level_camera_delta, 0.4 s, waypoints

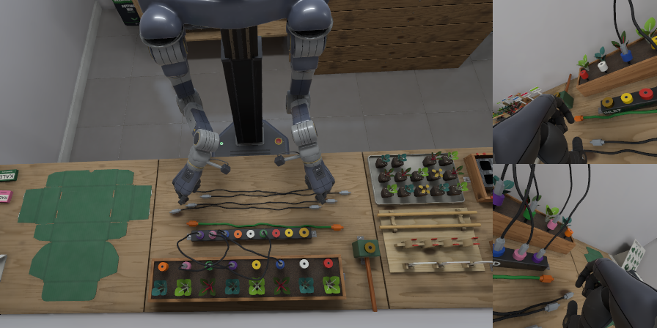R -258 1038 292, -16 98 -16, -55 -22 -81, 13, tips 17 27 107, 17 67 108, 6 43 74, -10 40 66, -22 39 60. L 178 1005 285, 5 99 -13, -44 14 89, 14, tips 17 -27 107, 17 -67 108, 7 -44 74, -10 -40 66, -22 -39 60. Base. Camera 1143, -5 93 37, 100 5 0

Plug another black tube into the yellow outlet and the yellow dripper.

R473509520526473534499t500499500i500500500m500500500r500500500l500500499 L524524530520520460501t500501500i500500500m500500500r500500500l500500499 B500500500
